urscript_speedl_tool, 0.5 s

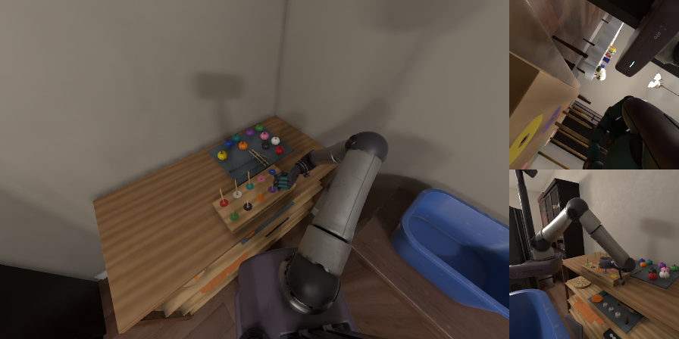R 80 649 463, -98 20 8, -8 4 -100, 0, tips 18 39 106, 19 54 108, 7 44 64, -10 42 57, -21 41 52. Base. Head -8 50. Camera 759, 0 77 64, 100 0 0

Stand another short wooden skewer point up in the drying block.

speedl(in_tool([0.001, 0.003, -0.003, 0.00, 0.00, 0.00]), a=5)
rq_move(255)
set_thumb([0.000, 0.000, 0.000])
set_index([0.000, 0.000, 0.000])
set_middle([0.000, 0.000, 0.000])
set_ring([0.000, 0.000, 0.000])
set_little([0.000, 0.000, 0.000])
set_base([0.000, 0.000, 0.000])
set_head([0.00, 0.00])
